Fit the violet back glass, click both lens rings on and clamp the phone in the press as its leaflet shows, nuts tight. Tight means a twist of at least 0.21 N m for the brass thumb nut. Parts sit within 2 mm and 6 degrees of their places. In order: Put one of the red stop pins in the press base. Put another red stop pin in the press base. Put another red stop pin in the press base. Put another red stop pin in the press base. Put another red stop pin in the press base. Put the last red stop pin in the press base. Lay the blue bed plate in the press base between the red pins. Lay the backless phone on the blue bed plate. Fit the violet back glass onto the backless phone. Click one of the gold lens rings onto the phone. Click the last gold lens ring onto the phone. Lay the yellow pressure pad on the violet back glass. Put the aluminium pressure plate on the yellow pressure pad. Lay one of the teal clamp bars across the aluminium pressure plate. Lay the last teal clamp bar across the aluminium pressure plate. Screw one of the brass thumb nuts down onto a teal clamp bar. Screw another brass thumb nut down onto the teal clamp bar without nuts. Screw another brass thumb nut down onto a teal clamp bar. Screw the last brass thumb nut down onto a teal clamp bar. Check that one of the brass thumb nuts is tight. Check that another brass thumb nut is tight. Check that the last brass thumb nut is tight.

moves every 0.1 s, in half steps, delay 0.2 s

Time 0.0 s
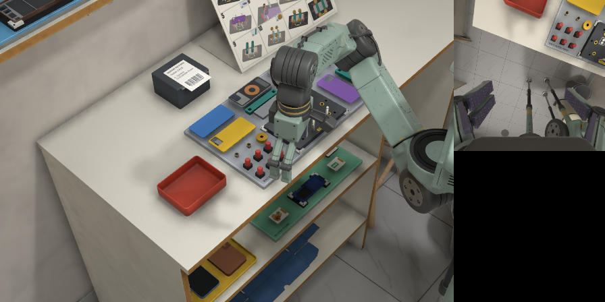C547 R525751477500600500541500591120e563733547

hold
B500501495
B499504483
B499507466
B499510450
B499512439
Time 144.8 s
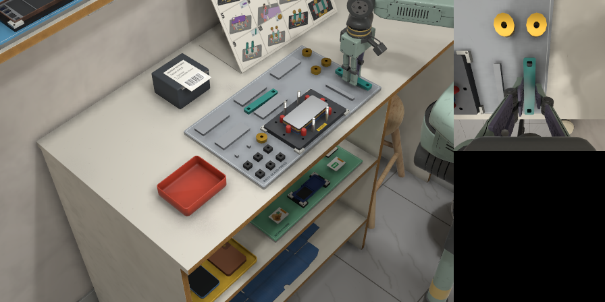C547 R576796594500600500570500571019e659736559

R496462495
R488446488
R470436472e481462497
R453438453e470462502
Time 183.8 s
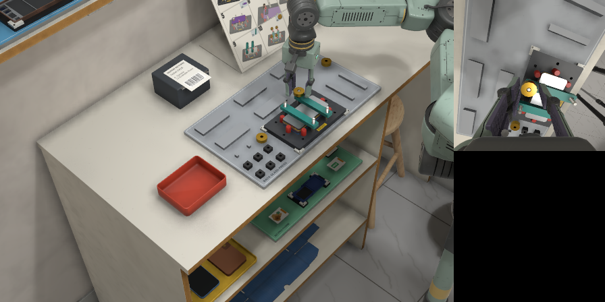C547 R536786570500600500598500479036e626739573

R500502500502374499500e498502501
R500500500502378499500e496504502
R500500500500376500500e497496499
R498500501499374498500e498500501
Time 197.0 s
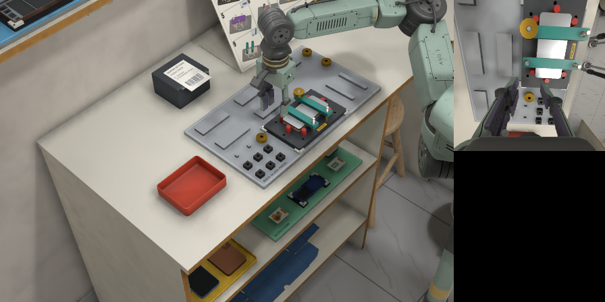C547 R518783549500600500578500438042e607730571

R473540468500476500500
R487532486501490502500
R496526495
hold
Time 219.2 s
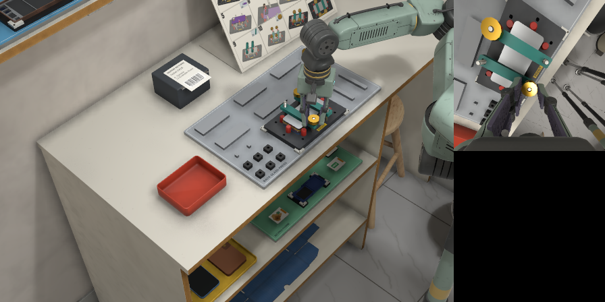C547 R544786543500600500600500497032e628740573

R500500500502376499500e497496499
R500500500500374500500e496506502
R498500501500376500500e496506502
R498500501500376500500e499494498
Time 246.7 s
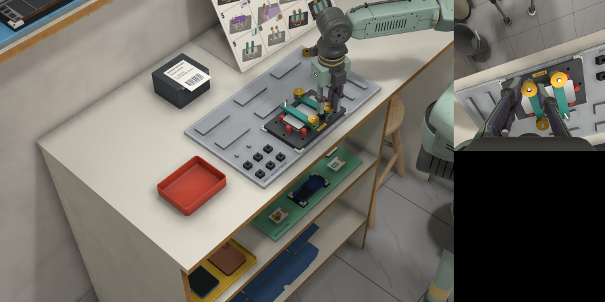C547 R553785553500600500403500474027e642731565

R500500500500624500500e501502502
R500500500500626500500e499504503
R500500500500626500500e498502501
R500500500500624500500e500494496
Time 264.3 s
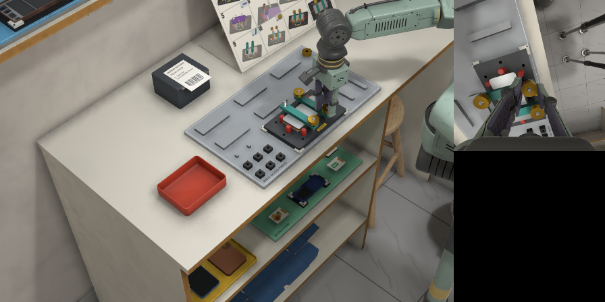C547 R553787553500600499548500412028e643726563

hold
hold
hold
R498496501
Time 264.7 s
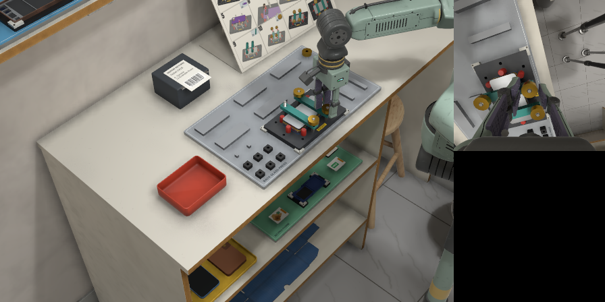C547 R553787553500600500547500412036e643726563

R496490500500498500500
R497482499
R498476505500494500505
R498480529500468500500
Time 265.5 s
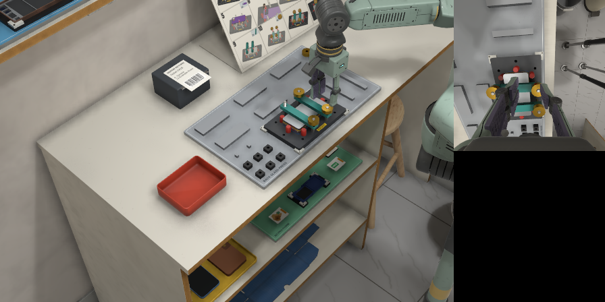C547 R552781563500600499577500437041e642732566

R495500572502412499500e487530515
R493502573502412499500e487502506
R494502575502412499500e487502506
R495500572502414499500e483514510
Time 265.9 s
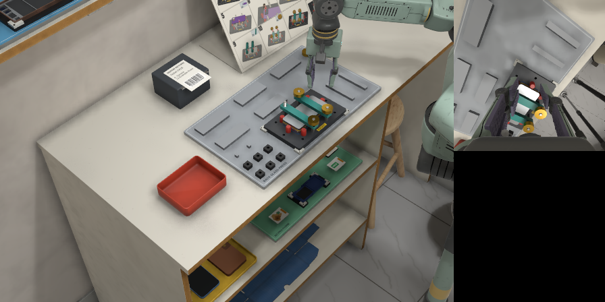C547 R551781578500600499600500493041e639738569

R494504570500414500500e483500505
R493504573500412500500e482494504
R494504575503412501500e477506508
R494508570503414501500e475524513
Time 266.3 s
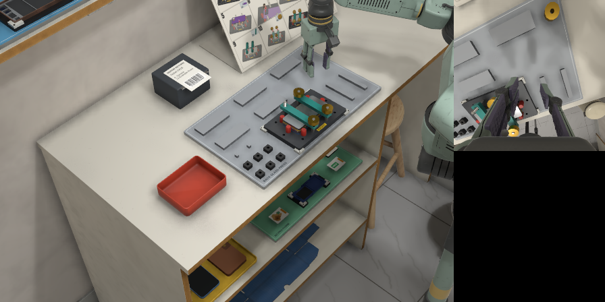C547 R549782591500600499589500547041e636739571

R492510571501414502500e473518512
R493510573500412500500e470496507
R495512572502414499500e469494505
R493514573503412501500e466508508
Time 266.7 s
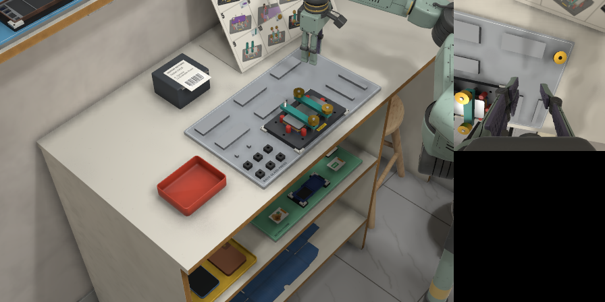C547 R548784608500600499538501592041e629742573

R492520571501414502500e465516509
R495530563503426501500
R496534550503440501500
R494532527503466501500
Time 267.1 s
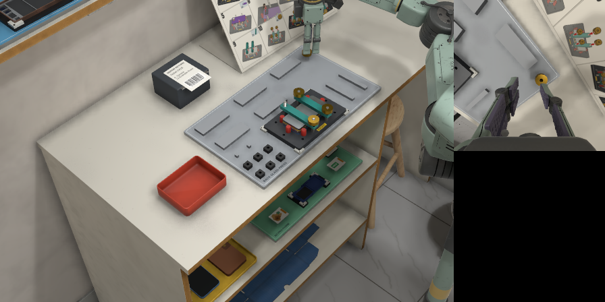C547 R547788622500600499480501598041e621744575

R498524510502488499500
R498512501
hold
hold
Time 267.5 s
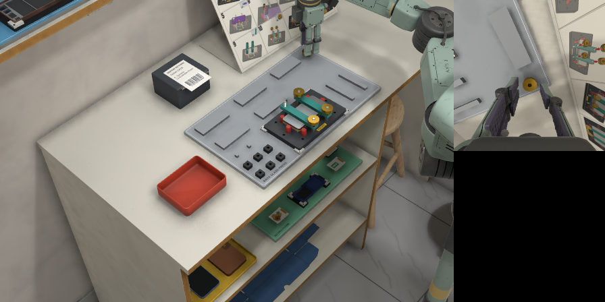C547 R546793626500600500465500594041e619747576

hold
hold
R500512500
R498524501
R498526501
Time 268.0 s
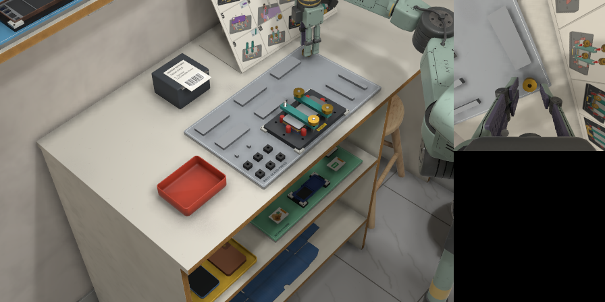C547 R546793626500600500465500594041e620748576

R498516501501500502500
hold
hold
R500500500
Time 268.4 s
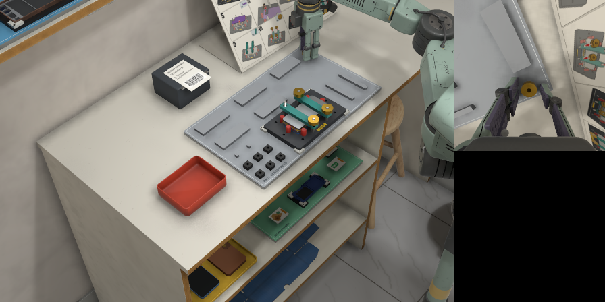C547 R546797626500600500465500594041e620750576

R500500500500500500481
hold
hold
hold
hold
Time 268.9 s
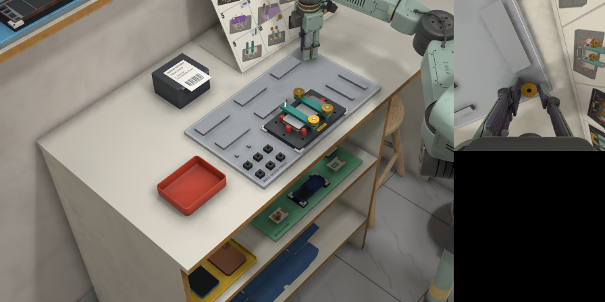C547 R546797626500600500465500594031e620750576

hold
hold
hold
hold
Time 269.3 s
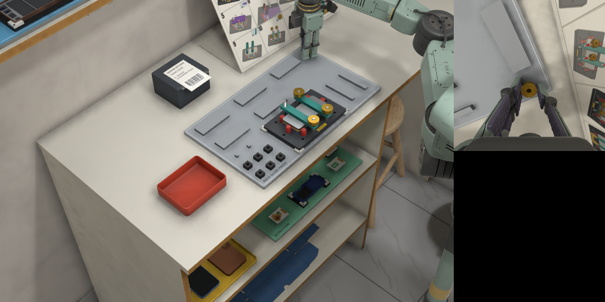C547 R546797626500600500465500594028e620750576

hold
R500494500
R499484498
R497464493500494500500e495478498
R494446485500484500500e492468497
R488432464500464500500e498464495
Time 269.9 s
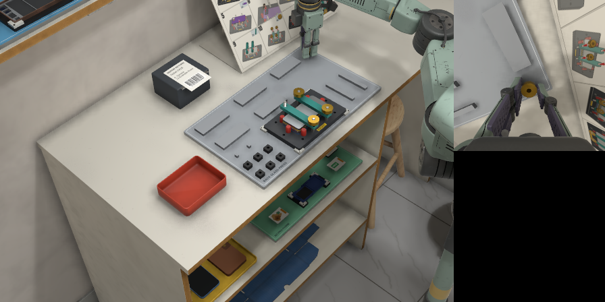C547 R546794626500600500463500593028e620748576

R483430442500442500500e504470494
R479444428500428500500e506472493
R476460421497420499500e508460488
R475478419497420499500e507470490
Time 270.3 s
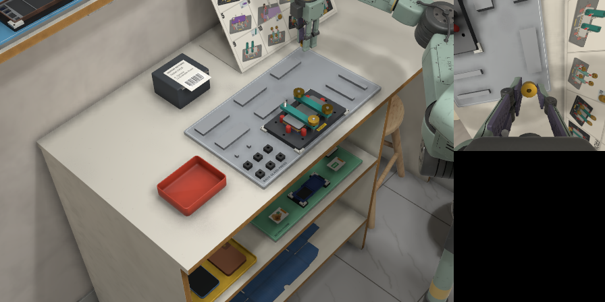C547 R542780615499600501432499573028e621741574

R474488417497418499500e505488496
R474496417498418501500e501506502
R475500419498420501500e497510503
R474500417500418500500e494500501
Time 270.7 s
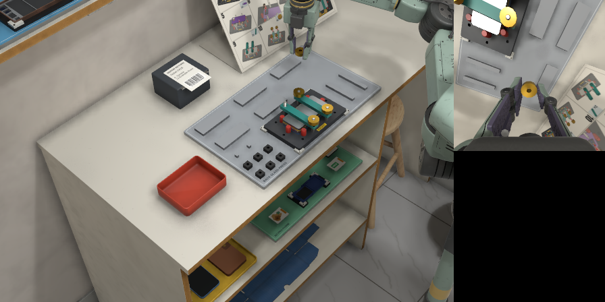C547 R537777598500600500403500523028e622738573

R474500417499418498500e491480495
R475500419497420499500e486486498
R477500418497418499500e482502504
R474500417498418501500e475514507
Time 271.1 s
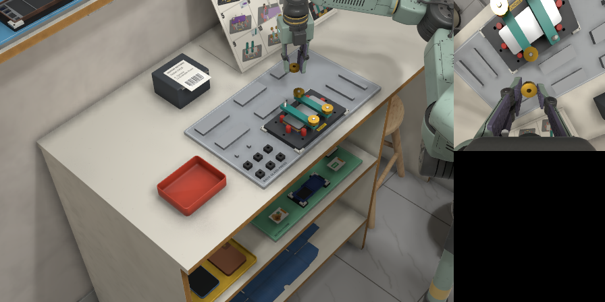C547 R533777583500600501404501472028e621737573

R476500421498422501500e472512506
R479506428498428501500e475504502
R483512442500440500500e481486497
R489518465500466500500e492488497
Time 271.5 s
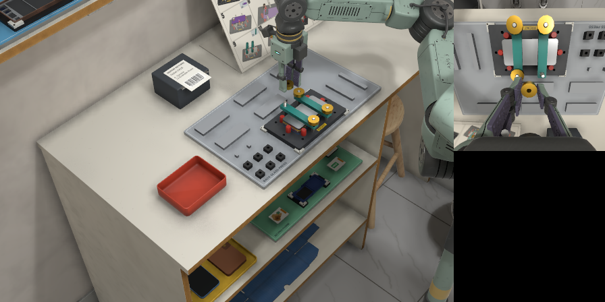C547 R527778564500600500440500420028e615738574

R494518487e497498499
R500512500e500502500
R501504502
R500500500500500500500
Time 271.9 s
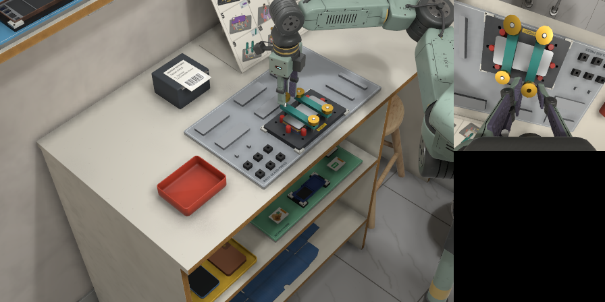C547 R526781560500600500452500412028e614736574

R500500500
hold
hold
hold
hold
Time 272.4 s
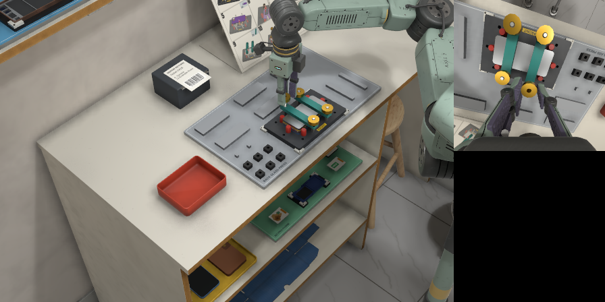C547 R526781560500600500452500412028e614736574

R501502497
R501506497
R501510497
R500510500
R500510500
R500510500
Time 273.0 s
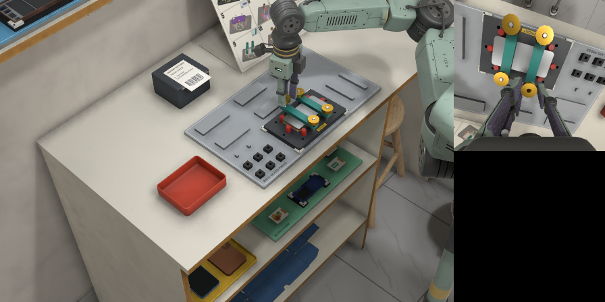C547 R526783559500600500452500412028e614737574

R500512500
hold
R500504500
hold
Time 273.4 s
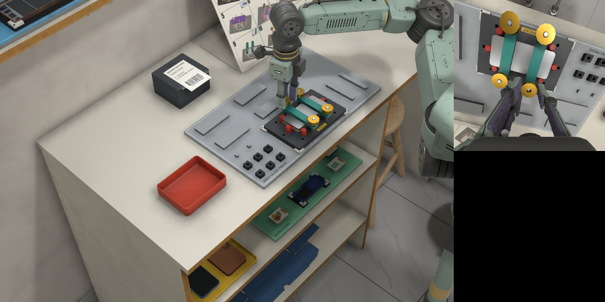C547 R526785560500600500452500412028e614739574

hold
R500502500500548500500e502482495
R500500500500598500500e506466489
R499500498500624500500e507458486
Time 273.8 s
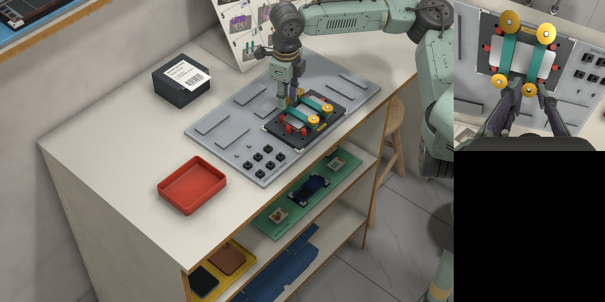C547 R526785560500600500443500418028e614737574

R498500501500624500500
R498500501500622500500e501490497
R498500501500622500500
R498500501500622500500e500502500
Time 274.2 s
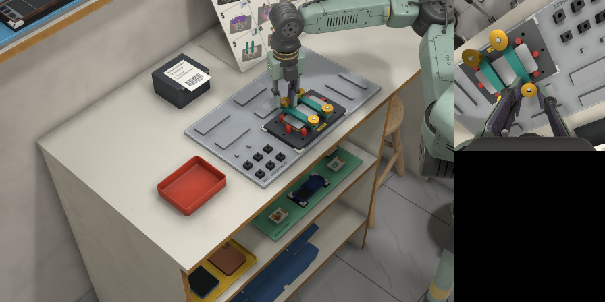C547 R526785560500600500400500493028e615731572

R498500501500622500500
R498500501500624500500e499506503
R498500501502622499500
R498500501502622499500e497508503
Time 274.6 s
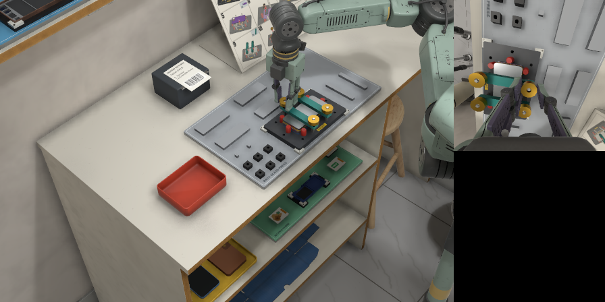C547 R526785560500600500431500573028e615731572

R500500500501624502500
R500500500501624502500e503504501
R500500500501624502500
R500500500500624500500e501504502
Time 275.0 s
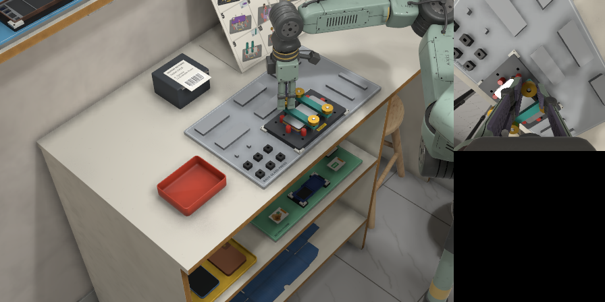C547 R526785560500600500512500599028e615731572

R500500500502624499500e498500501
R500500500502622499500e497498499
R500500500502624499500e499496498
R500500500500620500500e500500500
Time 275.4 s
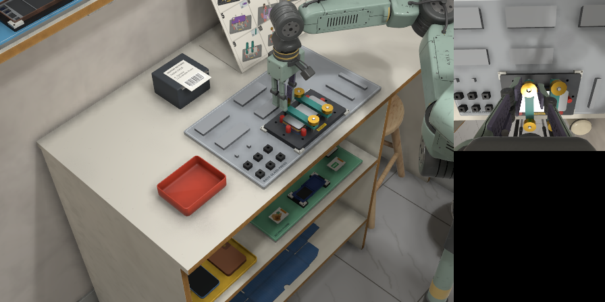C547 R526785560500600500585500552028e616731572

R500500500500622500500e500500500
R500500500502622499500e498502501
R500500500502624499500e498502501
R500500500502624499500
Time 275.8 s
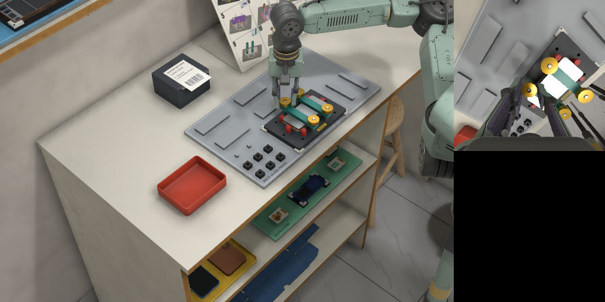C547 R526785560500600500595500468028e616731572

R500500500500616500500
R500500500500572500500
R500500500500530500500
hold
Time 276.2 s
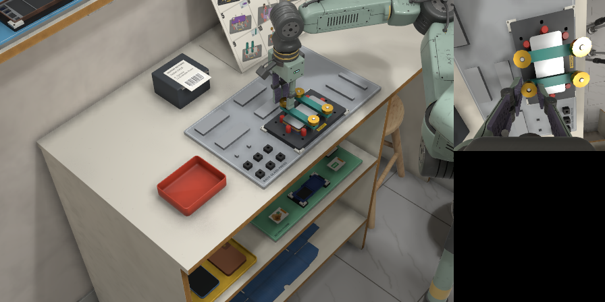C547 R526785560500600500547500412028e616728571

hold
R500500500500450500510e498512505
R498500501500400500507
R498500501500376500500e494540516
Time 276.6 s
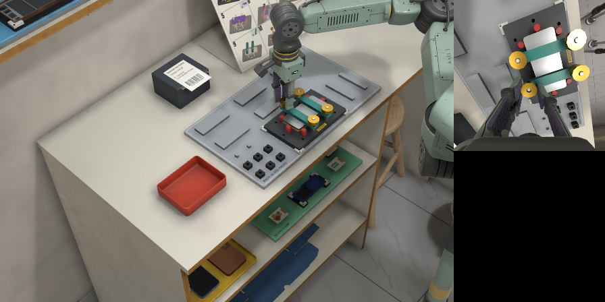C547 R526785560500600500555500417028e616729571

R498500501500378500500
R500502500500376500500e492540512
R500502500500376500500
R500500500500376500500e492528508
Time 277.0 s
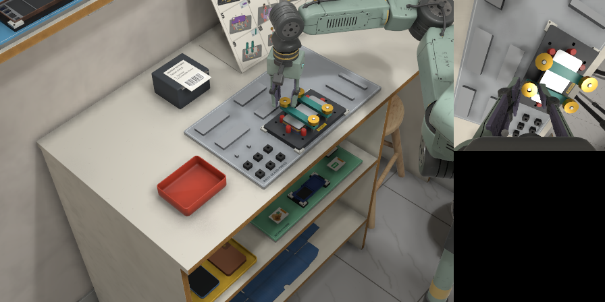C547 R526785560500600500600500491035e614738574

R500500500499374498500e498502501
R500500500500376500500e500500500
R500500500500378500500e497498499
R498500501500378500500e500498500
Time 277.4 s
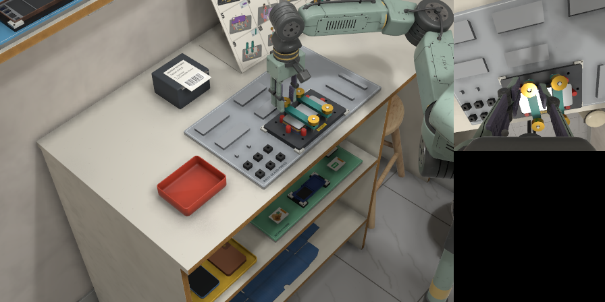C547 R526785560500600500569500573035e614741575

R498500501500376500500e496506502
R500500500500376500500e499494498
R500500500500378500500e500500500
R500500500500374500500e500500500
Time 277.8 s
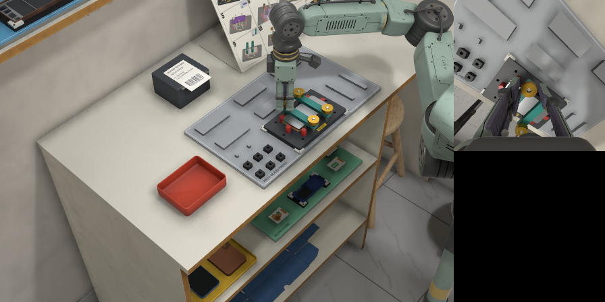C547 R526785560500600500488500599035e614741575

R500500500500374500500e497498499
R500500500500376500500e496508502
R500500500500378500500e500500500
R499502498500376500500e500500500
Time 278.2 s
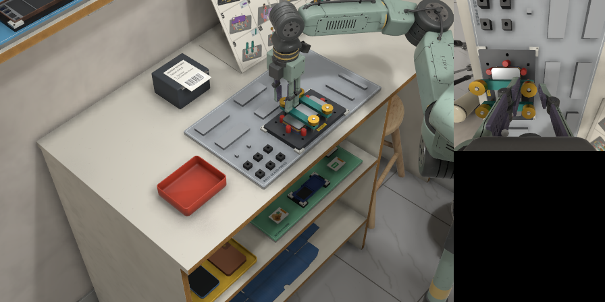C547 R526785560500600500415500552035e614741575

R500500500500378500500e501492497
R499500498500374500500e499494498
R500498500500374500500e496506502
R500500500500376500500e500498500
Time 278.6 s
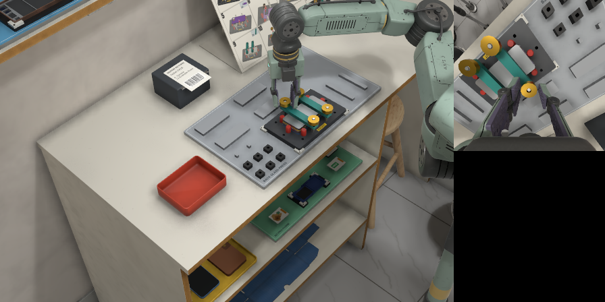C547 R526785560500600500406500465035e614740575

R500500500500392500487e499494498
R500500500500476500500
R500500500500566500500e504478494
R500500500500614500500e509464490
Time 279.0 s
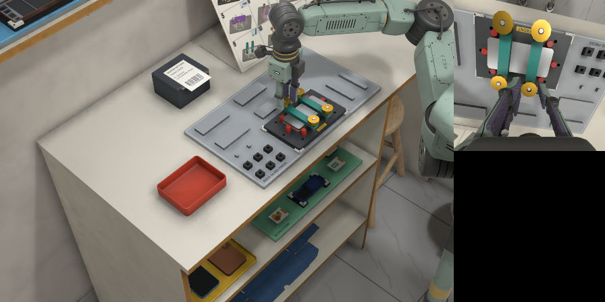C547 R526785560500600500444500417028e614740575

R500500500500624500500e510460487
R500500500500624500500e507460486
R500500500500626500500e505476491
R500500500500626500500e503490497
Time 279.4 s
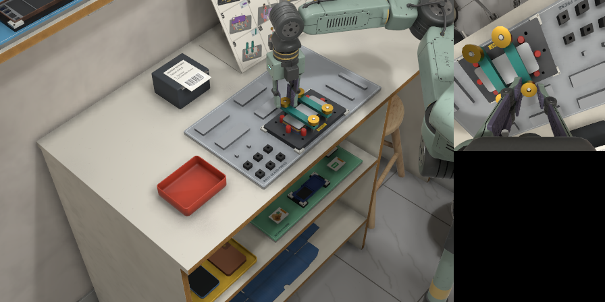C547 R526785560500600500401500487028e615732572

R500500500500626500500e498502501
R500500500500622500500e500500500
R500500500500622500500e498504501
R500500500500622500500e500502500
